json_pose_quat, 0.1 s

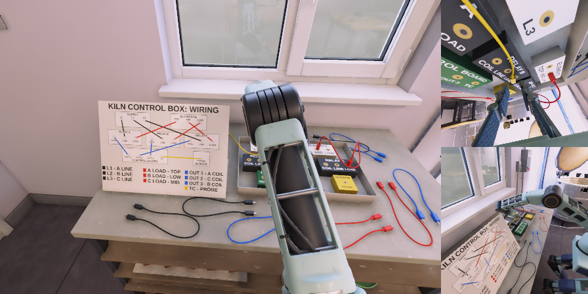R 607 -116 76, -18 -73 -66, 97 -24 0, 28. Base. Camera 5 142 588, 77 6 -63, 8 -100 0
{"arm": {"position": [0.607, -0.116, 0.076], "rotation": [0.252, 0.718, 0.562, -0.326], "gripper": 0.028}, "base": [0.000, 0.000, 0.000]}

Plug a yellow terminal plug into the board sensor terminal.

{"arm": {"position": [0.607, -0.115, 0.076], "rotation": [0.252, 0.717, 0.562, -0.325]}}
